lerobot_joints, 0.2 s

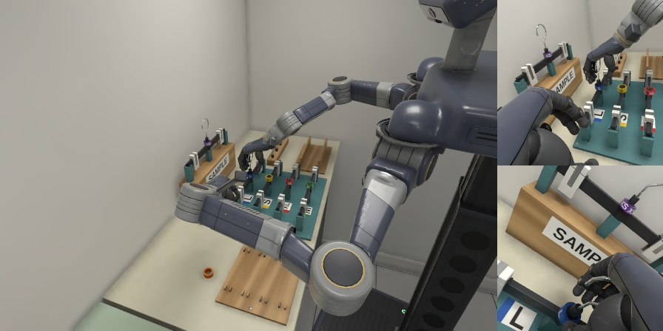R joints 13 82 -98 83 42 -61 75, 573 44 111, 10 7 -99, 97 20 11, 30, tips 15 24 124, 21 71 125, 4 68 125, -12 67 121, -28 69 110. L joints 79 75 -82 78 130 -77 -41, 452 308 192, -18 -52 -83, -74 63 -23, 38, tips 15 -20 124, 24 -73 125, 6 -73 126, -10 -40 66, -22 -39 59. Torso joints 585. Base. Camera 66 819 698, 47 -71 -52, -84 -53 -3
{"right_j1.pos": 13.1, "right_j2.pos": 82.5, "right_j3.pos": -98.2, "right_j4.pos": 83.1, "right_j5.pos": 42.3, "right_j6.pos": -60.6, "right_j7.pos": 74.7, "right_grip.pos": 32, "right_thumb_x.pos": 15.3, "right_thumb_y.pos": 24.1, "right_thumb_z.pos": 124.2, "right_index_x.pos": 20.6, "right_index_y.pos": 71.1, "right_index_z.pos": 125.4, "right_middle_x.pos": 3.7, "right_middle_y.pos": 68.0, "right_middle_z.pos": 125.3, "right_ring_x.pos": -12.4, "right_ring_y.pos": 67.1, "right_ring_z.pos": 121.4, "right_little_x.pos": -27.7, "right_little_y.pos": 68.9, "right_little_z.pos": 109.6, "left_j1.pos": 79.5, "left_j2.pos": 74.8, "left_j3.pos": -82.1, "left_j4.pos": 78.2, "left_j5.pos": 129.5, "left_j6.pos": -77.4, "left_j7.pos": -40.8, "left_grip.pos": 40, "left_thumb_x.pos": 15.2, "left_thumb_y.pos": -20.4, "left_thumb_z.pos": 124.1, "left_index_x.pos": 23.8, "left_index_y.pos": -73.4, "left_index_z.pos": 125.4, "left_middle_x.pos": 6.2, "left_middle_y.pos": -73.2, "left_middle_z.pos": 125.6, "left_ring_x.pos": -10.1, "left_ring_y.pos": -40.2, "left_ring_z.pos": 66.2, "left_little_x.pos": -21.6, "left_little_y.pos": -39.4, "left_little_z.pos": 59.5, "t1.pos": 585.1, "forward.pos": 0.0, "left.pos": 0.0, "turn_left.pos": 0.0}

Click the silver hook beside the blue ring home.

{"right_j1.pos": 13.0, "right_j2.pos": 82.5, "right_j3.pos": -98.2, "right_j4.pos": 83.1, "right_j5.pos": 42.3, "right_j6.pos": -60.6, "right_j7.pos": 74.7, "right_grip.pos": 30, "right_thumb_x.pos": 15.2, "right_thumb_y.pos": 24.5, "right_thumb_z.pos": 124.3, "right_index_x.pos": 20.6, "right_index_y.pos": 68.8, "right_index_z.pos": 125.0, "right_middle_x.pos": 3.8, "right_middle_y.pos": 68.1, "right_middle_z.pos": 125.2, "right_ring_x.pos": -12.8, "right_ring_y.pos": 68.5, "right_ring_z.pos": 121.5, "right_little_x.pos": -27.7, "right_little_y.pos": 70.9, "right_little_z.pos": 109.6, "left_j1.pos": 79.5, "left_j2.pos": 74.8, "left_j3.pos": -82.0, "left_j4.pos": 78.2, "left_j5.pos": 129.5, "left_j6.pos": -77.5, "left_j7.pos": -40.8, "left_grip.pos": 40, "left_thumb_x.pos": 14.5, "left_thumb_y.pos": -20.5, "left_thumb_z.pos": 124.1, "left_index_x.pos": 23.8, "left_index_y.pos": -74.0, "left_index_z.pos": 125.2, "left_middle_x.pos": 6.2, "left_middle_y.pos": -73.3, "left_middle_z.pos": 125.6, "left_ring_x.pos": -10.1, "left_ring_y.pos": -40.2, "left_ring_z.pos": 66.1, "left_little_x.pos": -21.0, "left_little_y.pos": -39.5, "left_little_z.pos": 59.0, "t1.pos": 585.1, "forward.pos": 0.0, "left.pos": 0.0, "turn_left.pos": 0.0}
